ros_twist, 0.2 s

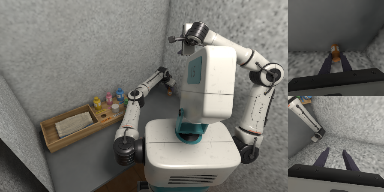R 512 -34 1297, 82 -3 -58, 58 -2 82, 57. L 698 -75 859, 37 -38 -85, 71 70 0, 32. Base. Camera -302 205 1666, 75 -6 -66, -4 -100 4

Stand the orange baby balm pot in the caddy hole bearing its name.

right_twist: {linear: {x: 0.000, y: 0.000, z: 0.000}, angular: {x: 0.00, y: 0.00, z: 0.00}}
right_gripper: {position: 0.057}
left_twist: {linear: {x: -0.001, y: -0.001, z: 0.015}, angular: {x: 0.00, y: 0.00, z: 0.00}}
left_gripper: {position: 0.030}
cmd_vel: {linear: {x: 0.000, y: 0.000}, angular: {z: 0.00}}
